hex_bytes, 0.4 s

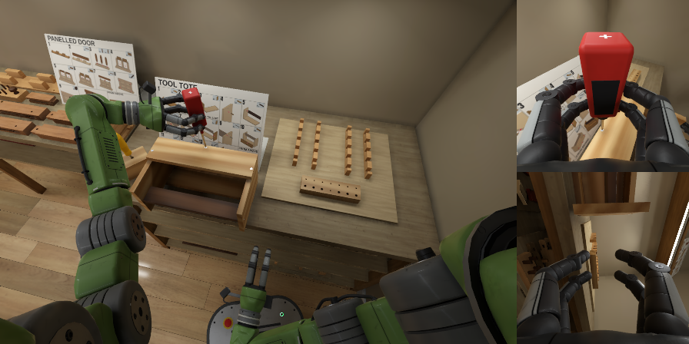R 10 717 187, 21 -7 97, -1 -100 -7, 36, tips 18 -26 147, 18 26 146, -18 26 146, -18 -26 146. L -174 467 508, 90 32 30, 32 0 -95, 35, tips 19 25 146, 18 -25 145, -18 -25 144, -18 26 146. Base. Camera 1557, 0 83 56, 100 0 0

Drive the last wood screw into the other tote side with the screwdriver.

7FE8027FC800800800B678008008008008008008008008008008008007EE80480C800800800D7F800800800800800800800800800800800800800800800
